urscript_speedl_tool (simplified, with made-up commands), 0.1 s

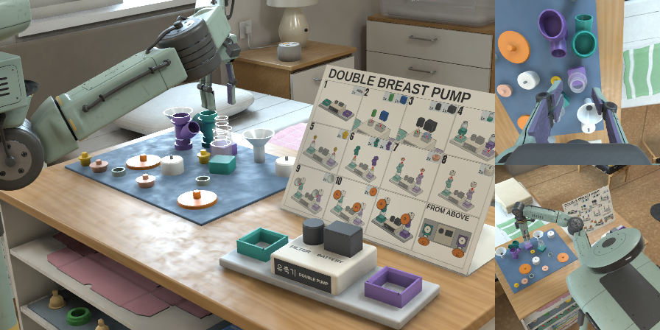R -90 490 1731, 0 100 0, 83 0 56, 50. Base. Camera 634, -2 35 93, 100 5 0

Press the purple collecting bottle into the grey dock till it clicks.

speedl(in_tool([0.000, 0.000, 0.000, 0.00, 0.00, 0.00]), a=5)
rq_move(148)
set_base([0.000, 0.000, 0.00])
